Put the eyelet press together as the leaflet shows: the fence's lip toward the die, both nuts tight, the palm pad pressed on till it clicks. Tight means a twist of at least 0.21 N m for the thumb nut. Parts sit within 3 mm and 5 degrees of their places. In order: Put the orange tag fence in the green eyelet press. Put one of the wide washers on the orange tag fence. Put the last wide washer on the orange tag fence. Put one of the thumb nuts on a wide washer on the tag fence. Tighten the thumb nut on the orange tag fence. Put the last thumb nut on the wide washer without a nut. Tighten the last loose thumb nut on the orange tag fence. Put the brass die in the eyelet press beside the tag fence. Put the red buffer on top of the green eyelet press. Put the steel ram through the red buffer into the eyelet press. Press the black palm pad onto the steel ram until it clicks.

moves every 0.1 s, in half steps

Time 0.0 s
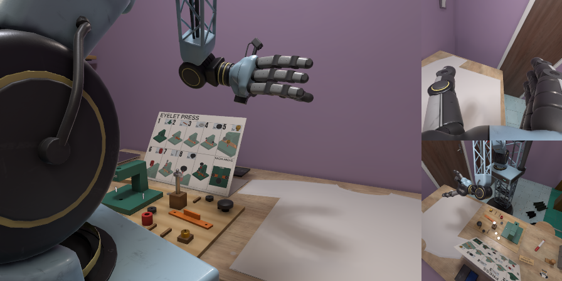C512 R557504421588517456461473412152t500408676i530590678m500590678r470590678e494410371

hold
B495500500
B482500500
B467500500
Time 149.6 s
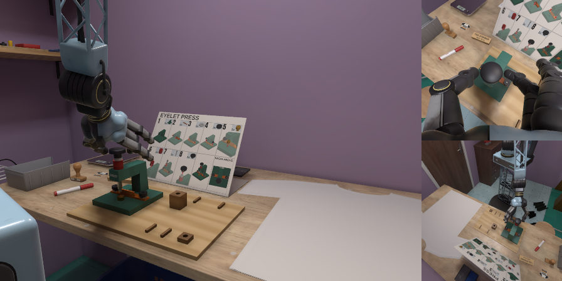C512 R433550464496569573600499506058t500458676i530604671m500540678r470605671e455399368

R503468463t500487500i500518489m500512500r500516490
R504456444t500488500i500512492m500511500r500512491
R506442427t500493500i500509494r500510492
R507434417i500508494r500509492
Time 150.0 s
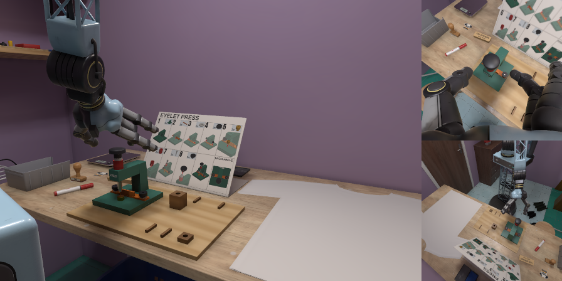C512 R434540451496568573600499506082t500446676i530621660m500552678r470620661e455390358

R505438423
R505448436
R503464456i500501499
R502478471
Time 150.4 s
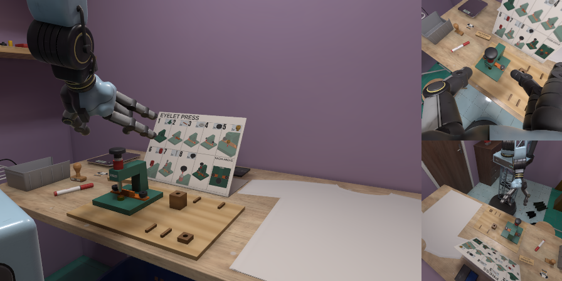C512 R434530439496568573600499506084t500445676i530624658m500552678r470624657e454380342

R501490485r500501500
hold
Ri500502498
hold
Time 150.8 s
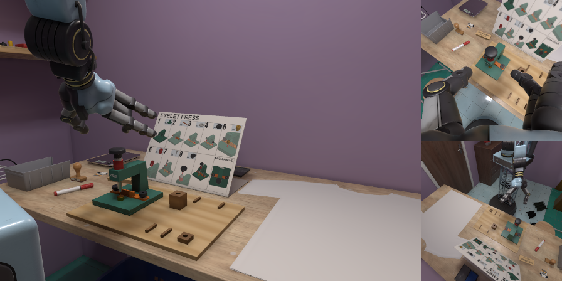C512 R434530437496569573600499506084t500445676i530623659m500552678r470625657e454378340

hold
hold
Ri500503497
hold
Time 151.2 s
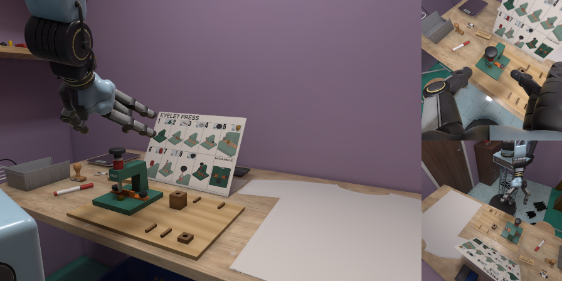C512 R434530437496569573600499506084t500445676i530623659m500552678r470625657e454378340

hold
hold
hold
hold
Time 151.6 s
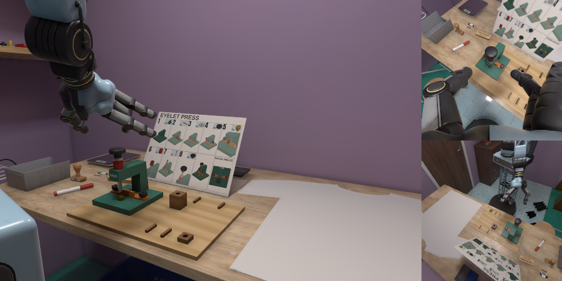C512 R434530437496569573600499506084t500445676i530622659m500552678r470625657e454378340

done
